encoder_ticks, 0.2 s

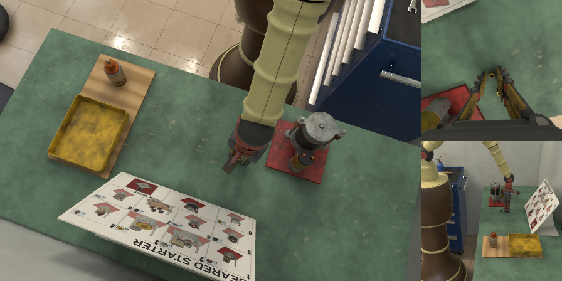R joints 2 44 37 71 -1 27 -159, 652 -23 864, 1 -1 -100, -38 -92 0, 25. Torso joints 405. Base. Camera 871 -75 1741, -27 -5 -96, -23 97 1
2071,2550,2468,2854,2038,2359,243,25,405,0,0,2048

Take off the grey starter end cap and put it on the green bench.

2070,2540,2468,2861,2039,2364,243,25,405,0,0,2048
